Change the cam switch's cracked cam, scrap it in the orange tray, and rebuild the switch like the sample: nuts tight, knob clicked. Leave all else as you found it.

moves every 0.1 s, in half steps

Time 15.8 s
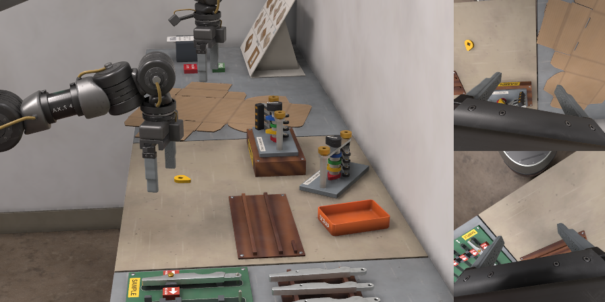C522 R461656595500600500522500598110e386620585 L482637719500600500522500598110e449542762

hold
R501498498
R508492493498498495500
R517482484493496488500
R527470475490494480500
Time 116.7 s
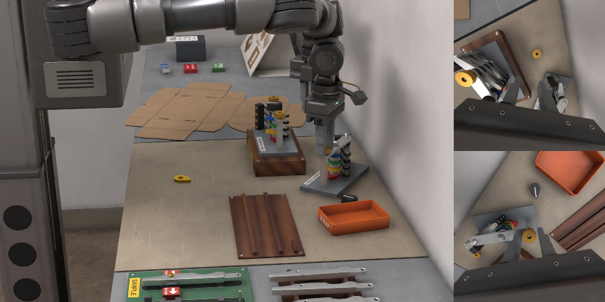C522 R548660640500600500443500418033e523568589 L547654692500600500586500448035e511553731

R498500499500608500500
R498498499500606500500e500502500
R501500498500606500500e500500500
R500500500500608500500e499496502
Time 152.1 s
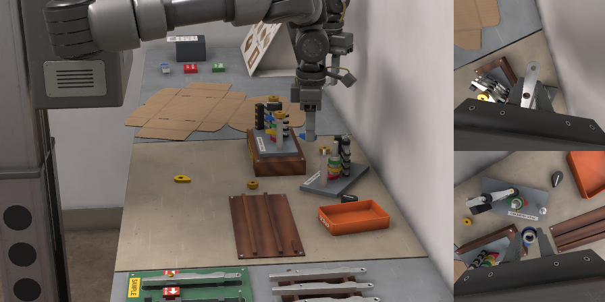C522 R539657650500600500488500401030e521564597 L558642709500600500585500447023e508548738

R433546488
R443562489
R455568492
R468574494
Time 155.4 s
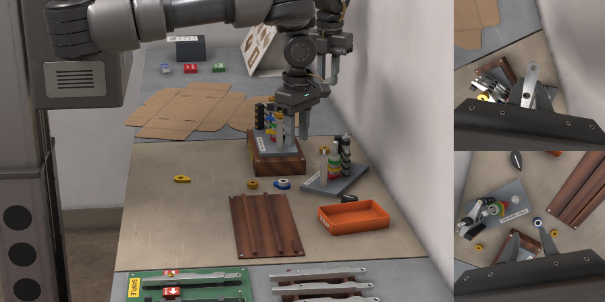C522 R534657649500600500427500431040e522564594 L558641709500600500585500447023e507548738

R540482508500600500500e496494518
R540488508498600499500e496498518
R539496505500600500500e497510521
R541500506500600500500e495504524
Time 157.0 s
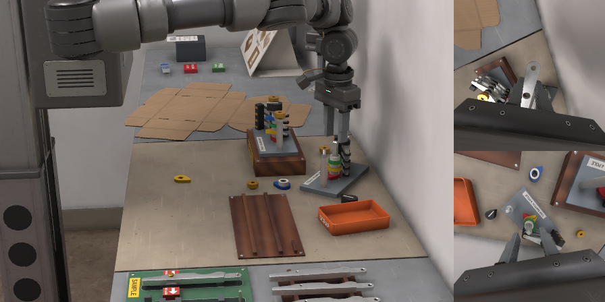C522 R556658653500600500450500587040e519570607 L558642709500600500585500447023e508548738

hold
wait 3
R501506498
R501514498
R500530500
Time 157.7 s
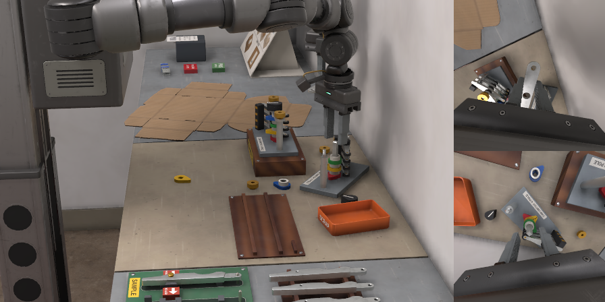C522 R556659653500600500450500587040e519571607 L558642709500600500585500447023e508548738

R500542500
R500548500
R500546500
R500534500
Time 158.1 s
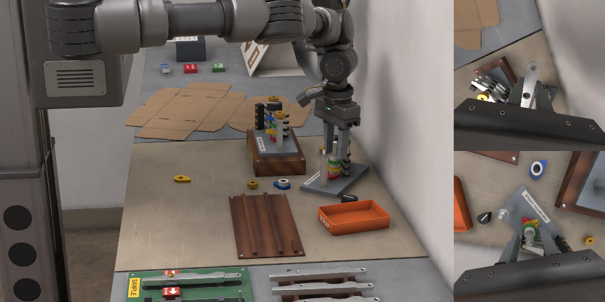C522 R556669653500600500450500587040e519578609 L558642709500600500585500447023e508548738

R500522500
hold
R498502499
hold
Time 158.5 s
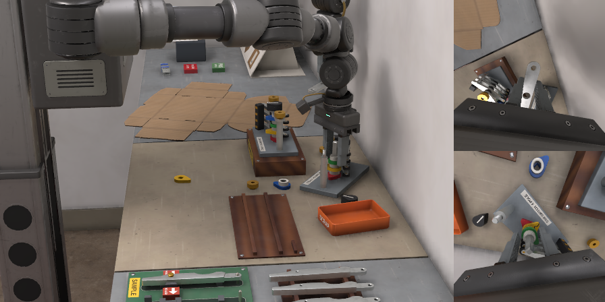C522 R556672653500600500450500587040e518580610 L558642709500600500585500447023e508548738

hold
R500500500500500500486
hold
hold
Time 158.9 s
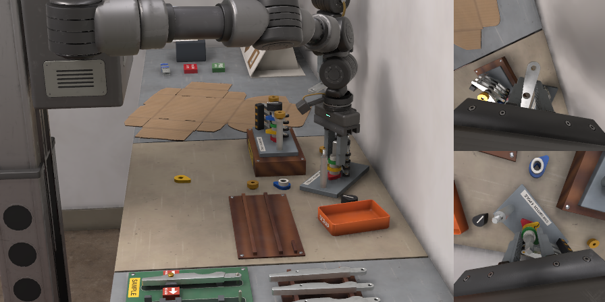C522 R556672653500600500450500587030e518580610 L558642709500600500585500447023e508548738

hold
R498498499
R498490499500500500493
R500478500500500500504
R500460500
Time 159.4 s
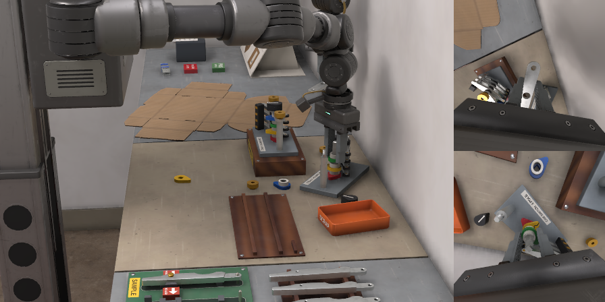C522 R556670653500600500450500586030e518579609 L558642709500600500585500447023e508548738

R500444500
R500438500
R498444499e502456492
R496462494e503462488
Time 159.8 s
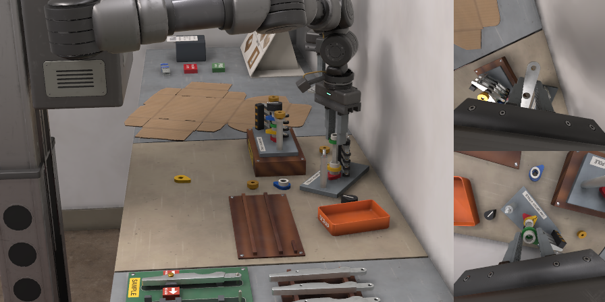C522 R556658653500600500450500586030e519570607 L558642709500600500585500447023e508548738

R496478485e506476478
R490490473e509476462
R484500459
R481498442
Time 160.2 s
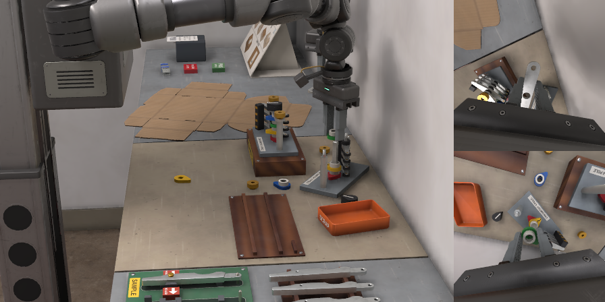C522 R554655648500600500450500586030e521565600 L558642709500600500585500447023e507548738

R477500432
R473500425
R472502423
R475514426
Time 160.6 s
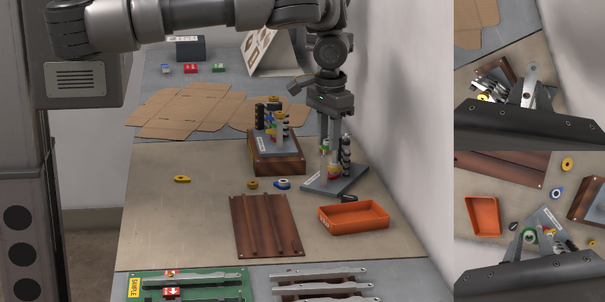C522 R549655632500600500450500587030e523564581 L558642709500600500585500447023e507548738

R476530433e500510438
R481554447
R486570460
R491582476
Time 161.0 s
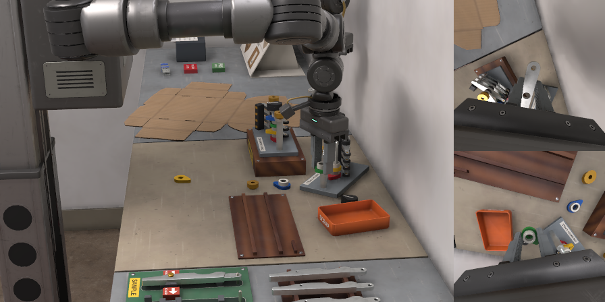C522 R544666621500600500450500587030e523570570 L558642709500600500585500447023e507548738

R494586489
R497576496
R498560499
R500538500
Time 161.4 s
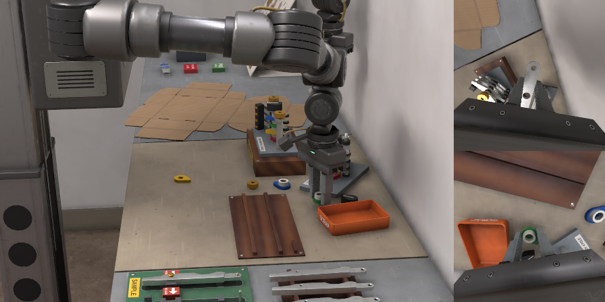C522 R544682619499600500450500587030e523582571 L558642709500600500585500447023e507548738

R500522500
R500510500
hold
R500500500
hold
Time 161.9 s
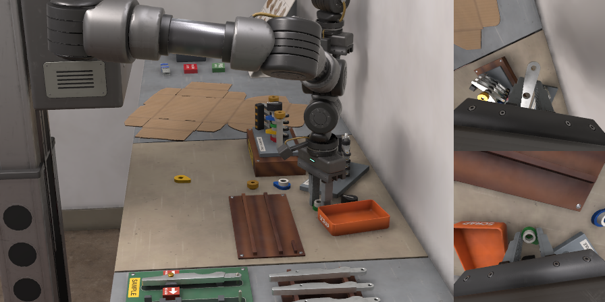C522 R544685619500600500450500586030e523584571 L558642709500600500585500447023e507548738

R500500500500500500510
hold
hold
hold
R500496500
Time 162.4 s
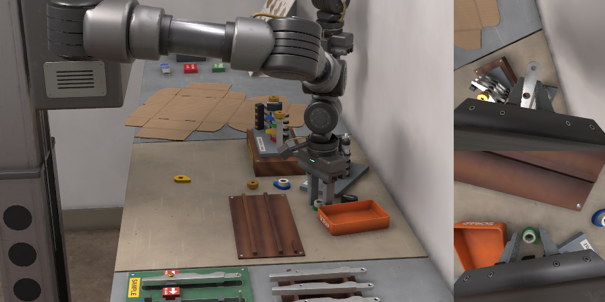C522 R544685619500600500450500586040e523584571 L558642709500600500585500447023e507548738

R500488500
R500474500
R498454499
R497434501
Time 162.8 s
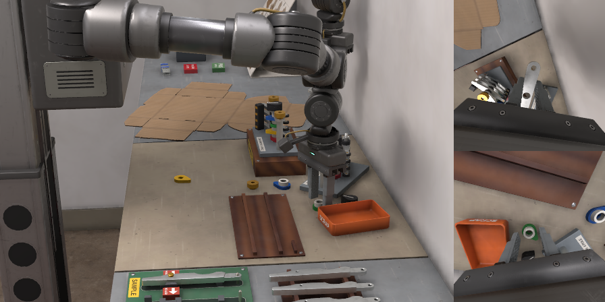C522 R544680619500600500450500587040e523581570 L558642709500600500585500447023e507548738

R500424504500492500500
R504422506498484499500
R506430516500468500500
R508442526500448500500
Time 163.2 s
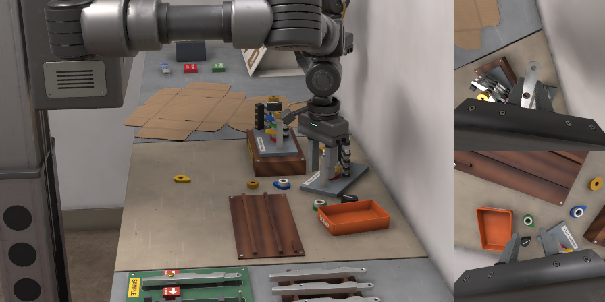C522 R544664621500600500439500579040e523570569 L558642709500600500585500447023e507548738

R511458534499426502500e499454539
R514468542499412502500e498454552
R517474548500402500500
R516480550500398500500
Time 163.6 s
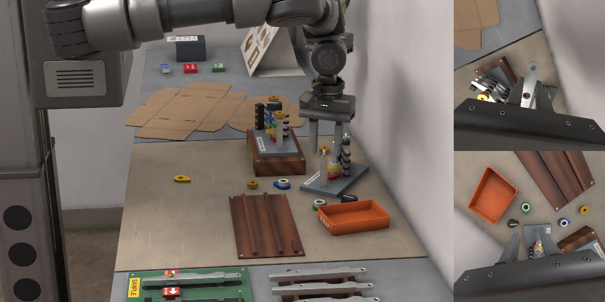C522 R547656629500600500404500530040e523561579 L558642709500600500585500447023e508548738

R515488547500396500500
R517496548500396500500
R517500548501396498500e488482567
R516500550501396498500e485480566
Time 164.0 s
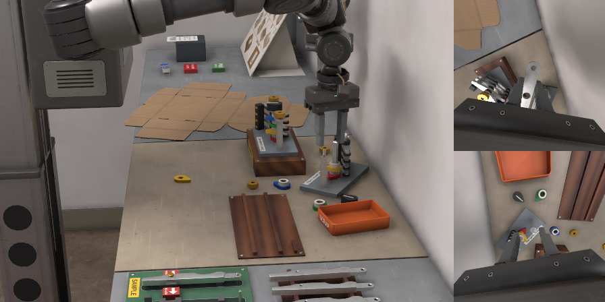C522 R551655640500600500411499455040e521557593 L558642709500600500585500447023e508548738

R515498547500396500500e487498560
R515498547500400500500e491518553
R514500540500412500500e492520540
R511502534501428498500e493520534
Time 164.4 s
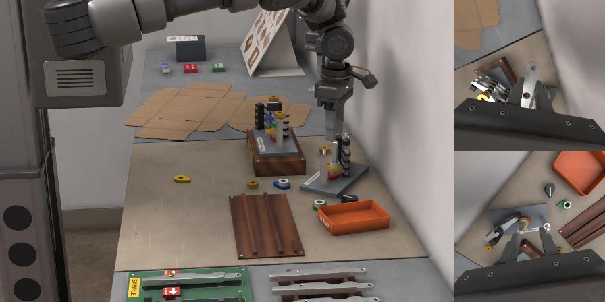C522 R555655649500600500462499408040e519558605 L558642709500600500585500447023e508548738

R507504523500448500500e496522522
R505508513500468500500
R502512505500484500500
R501514503
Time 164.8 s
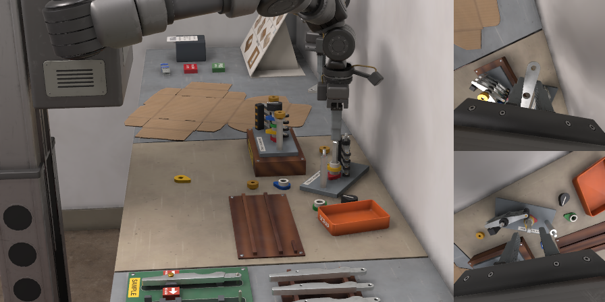C522 R556656653500600499488499401040e518562609 L558642709500600500585500447023e508548738

R500510500
hold
hold
R498500499
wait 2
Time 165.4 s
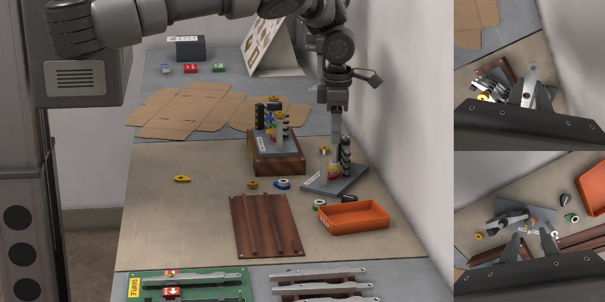C522 R556658653500600500488500401040e518563609 L558642709500600500585500447023e508548738

hold
R501510498
R501522498
R500540500e504538502
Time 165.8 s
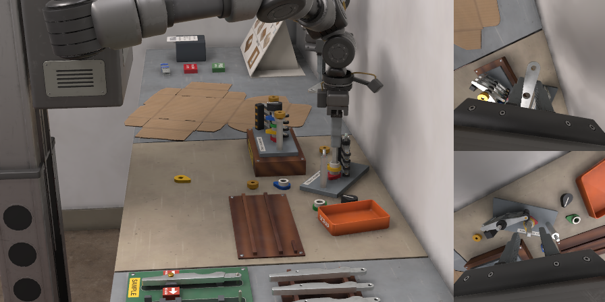C522 R556661653500600499488499401040e518565610 L558642709500600500585500447023e508548738

R500554500e503550504
R498562499e499554506
R500560500e498554508
R499546502e497542505
